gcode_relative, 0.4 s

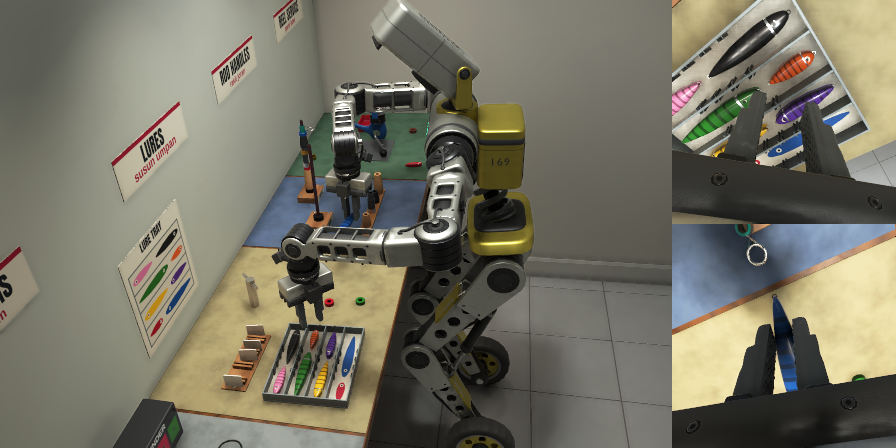R 311 114 132, 0 0 -100, -97 25 0, 16. L 349 481 87, 0 0 -100, -77 -64 0, 30. Base. Camera 13 1534 1033, 20 -82 -54, -98 -17 -10

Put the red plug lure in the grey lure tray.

T1 G91 G1 X0.0 Y0.3 Z0.8 A0.0 B0.0 C-0.5 S9.9
T2 G91 G1 X1.1 Y-1.0 Z0.1
M100 (base) -16.0 0.8 -7.5
